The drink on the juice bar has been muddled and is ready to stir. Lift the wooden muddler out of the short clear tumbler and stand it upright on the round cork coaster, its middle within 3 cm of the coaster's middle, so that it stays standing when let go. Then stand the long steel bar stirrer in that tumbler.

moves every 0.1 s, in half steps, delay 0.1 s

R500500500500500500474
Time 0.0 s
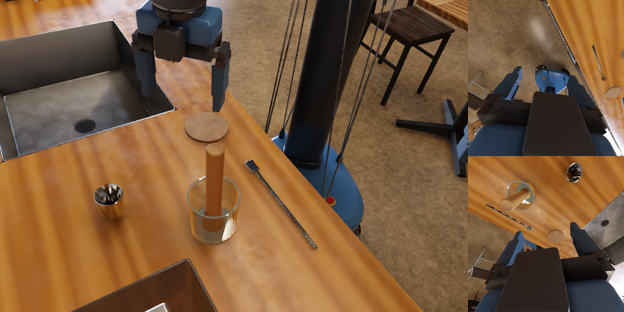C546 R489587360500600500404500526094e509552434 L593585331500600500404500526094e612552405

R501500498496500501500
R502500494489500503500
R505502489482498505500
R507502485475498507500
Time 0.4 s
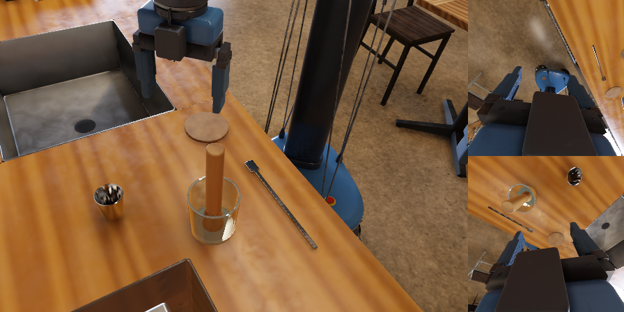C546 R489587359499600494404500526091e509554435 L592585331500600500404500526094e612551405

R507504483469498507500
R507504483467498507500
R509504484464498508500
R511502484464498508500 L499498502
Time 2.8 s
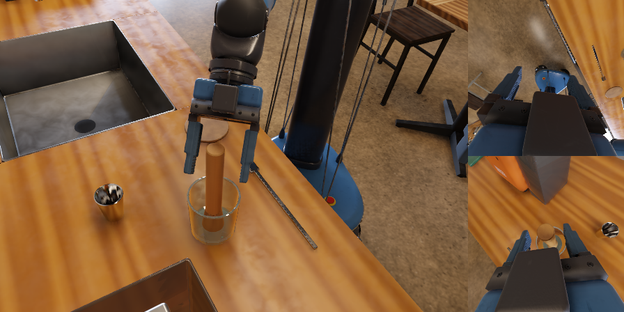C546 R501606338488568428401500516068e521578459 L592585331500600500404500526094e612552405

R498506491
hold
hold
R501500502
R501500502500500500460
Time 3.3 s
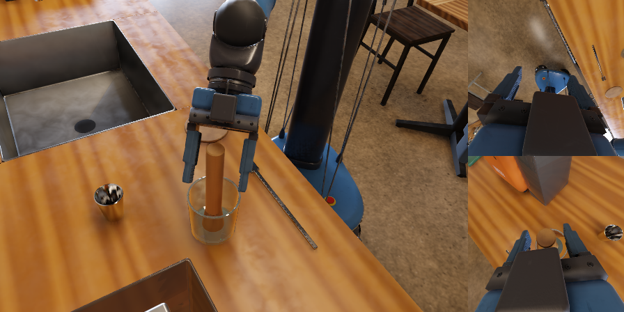C546 R501607336488568427401500516068e520576457 L592585332500600500404500526094e612552405

R500500500500500500460
R500500500500500500460
hold
R499500502500500500460
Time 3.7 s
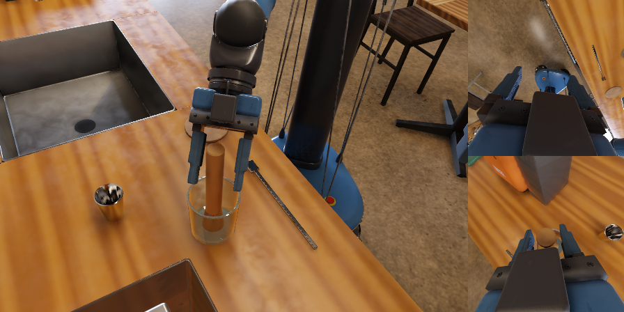C546 R501607336488568428401500516047e520577457 L592585331500600500404500526094e612552405

R499498502500500500461
hold
hold
R500496500
R500480500
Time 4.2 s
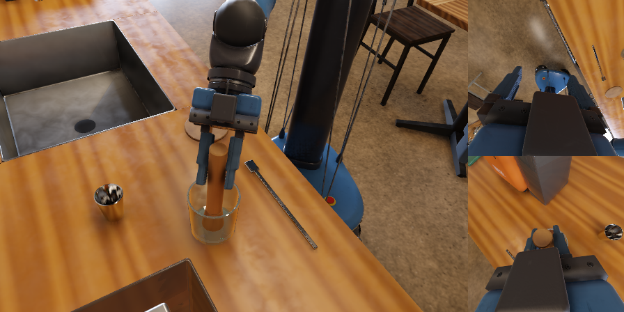C546 R501607336488568428401500516029e520577457 L592585331500600500404500526094e612552405

R500458500
R500436500
R499420502
R500410506
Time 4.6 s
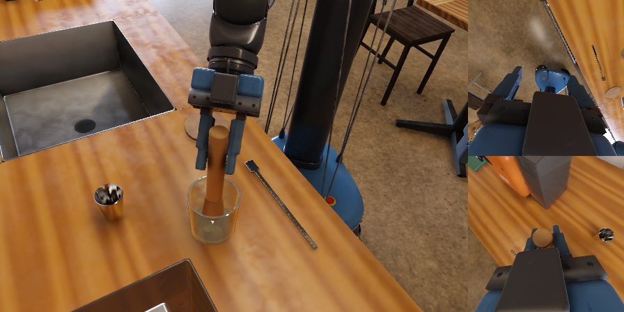C546 R501597336488568428401500516029e520576456 L592585331500600500404500526094e612552405

R499410516
R494434546499504502500
R490464576499506502500
R489492593500506500500
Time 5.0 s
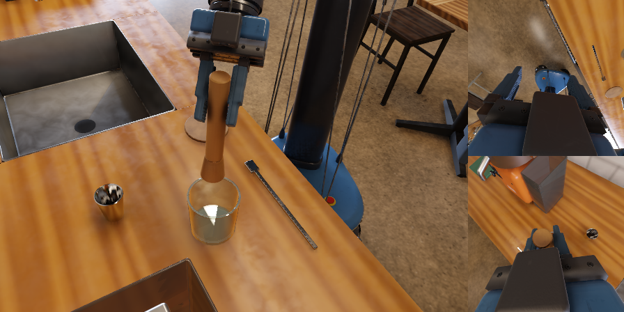C546 R500581343487568428402500518029e520575455 L592585331500600500404500526094e612552405

R489508599500506500500
R490518597500506500500
R490524595500506500500
R490528595502506501500
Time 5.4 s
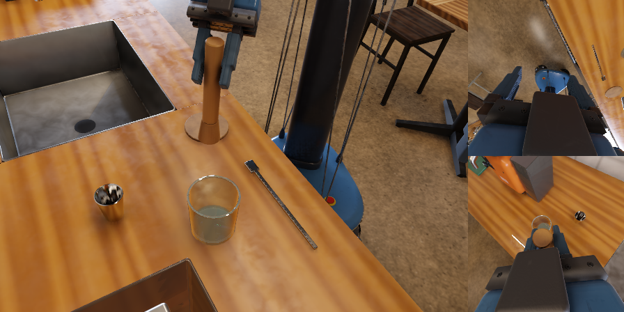C546 R498582364484567428402500522029e521584471 L592585332500600500404500526094e612552405

R490530595502506501500
R491532593500506500500
R492538589500506500500
R492542583500506500500
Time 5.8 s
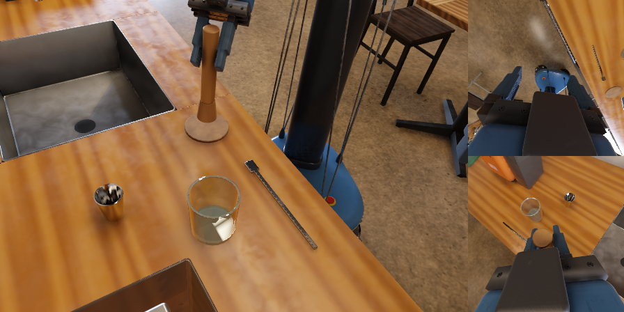C546 R495589385481568429404500526029e524589490 L592585331500600500404500526094e612552405

R495546572500506500500
R496550549
R498550529500502500500
R498542512
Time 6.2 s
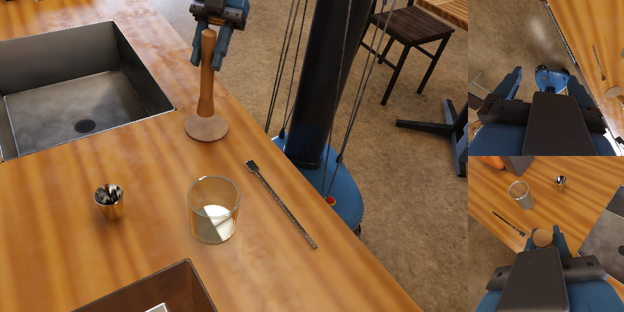C546 R494599398478568430404500529029e529591508 L592585332500600500404500526094e612552405

R499532504
R500518500
hold
hold
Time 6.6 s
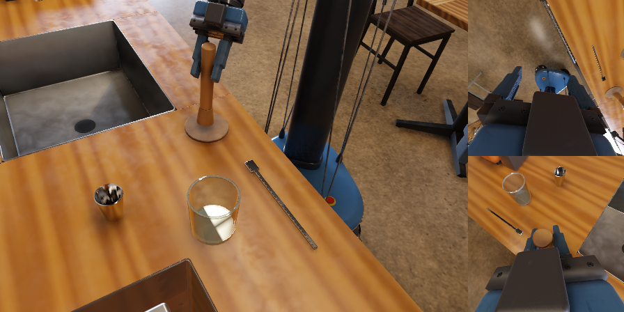C546 R494605399478568430405500530029e530591512 L592585331500600500404500526094e612552405

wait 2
R500502500
R499506502500502500500
R499510502
R502510501
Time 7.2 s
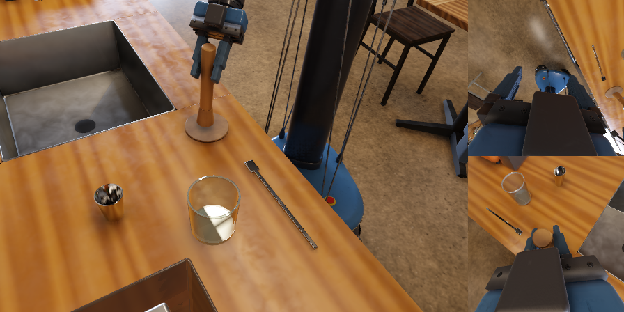C546 R494606399478568430405500530029e530591512 L592585331500600500404500526094e612552405

R502510501
R499510502
R499510502
R500498500
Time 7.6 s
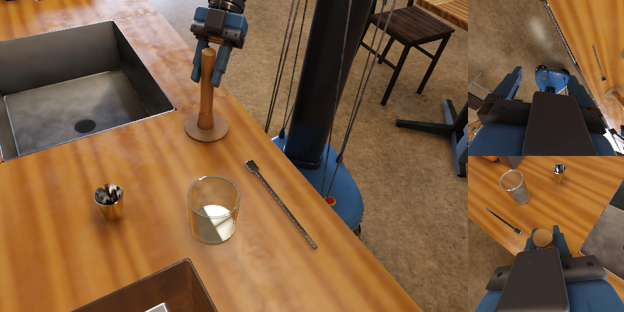C546 R494608399477568430405500531029e531590513 L592585332500600500404500526094e612552405

hold
hold
R500500500
hold
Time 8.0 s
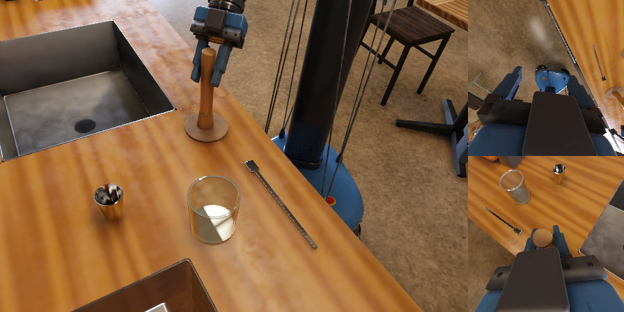C546 R494608399477568430405500531029e531591513 L592585331500600500404500526094e612552405

hold
R501500502500500500529
hold
hold
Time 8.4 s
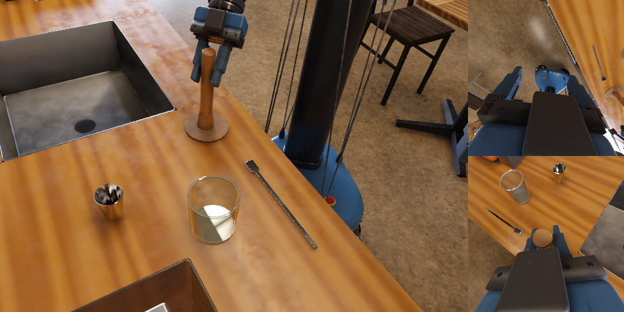C546 R494608399477568430405500531029e531590513 L592585332500600500404500526094e612552405

hold
hold
hold
R501494504
